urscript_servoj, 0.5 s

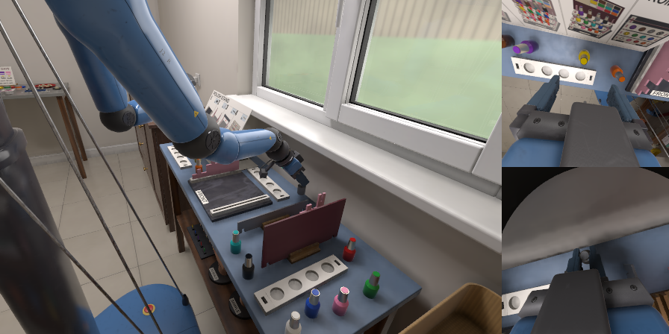R joints -27 26 52 -29 -47 48, 659 -3 75, 64 -7 -77, -10 -99 0, 18. L joints 35 2 105 0 -107 -35, 379 425 131, 0 0 -100, 0 -100 0, 94. Torso joints 737. Base. Camera 112 -607 535, 43 78 -46, 88 -47 3
servoj([-0.4798, 0.4451, 0.9130, -0.5050, -0.8157, 0.8313]) # right
rq_move(207) # right
servoj([0.6124, 0.0345, 1.8242, 0.0001, -1.8591, -0.6118]) # left
rq_move(0) # left
set_torso([0.737])
set_base([0.000, 0.000, 0.0000])

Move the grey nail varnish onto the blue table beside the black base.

servoj([-0.5515, 0.1415, 1.5258, -0.4487, -1.1233, 0.7382]) # right
rq_move(255) # right
set_base([0.000, 0.000, -0.0001])
